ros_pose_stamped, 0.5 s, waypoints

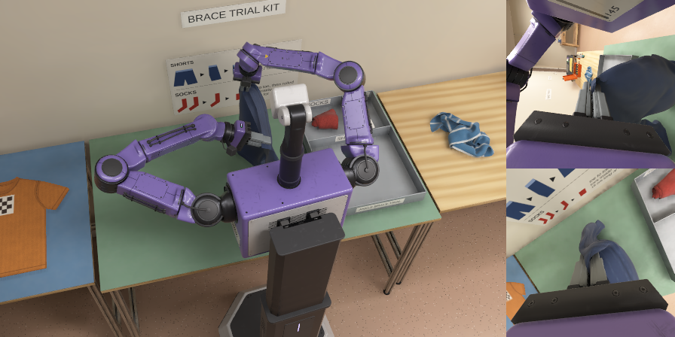R 580 -29 395, 30 1 -96, -38 -92 -12, 8. L 285 -12 424, -23 -90 -38, 9 37 -93, 7. Base. Camera -767 381 1770, 57 -19 -80, -30 -95 1
right_pose: {position: {x: 0.5802, y: -0.0295, z: 0.3954}, orientation: {x: -0.969, y: 0.199, z: -0.146, w: 0.033}}
right_gripper: {position: 0.0084}
left_pose: {position: {x: 0.2851, y: -0.0120, z: 0.4238}, orientation: {x: -0.105, y: -0.823, z: 0.553, w: 0.071}}
left_gripper: {position: 0.0066}
base: {forward: 0.0000, left: 0.0000, turn_left: 0.000}

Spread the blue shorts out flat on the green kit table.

right_pose: {position: {x: 0.5818, y: 0.0300, z: 0.3377}, orientation: {x: -0.960, y: 0.225, z: -0.159, w: 0.058}}
right_gripper: {position: 0.0085}
left_pose: {position: {x: 0.2857, y: 0.0509, z: 0.3631}, orientation: {x: -0.134, y: -0.803, z: 0.573, w: 0.097}}
left_gripper: {position: 0.0043}
base: {forward: 0.0001, left: 0.0000, turn_left: 0.000}
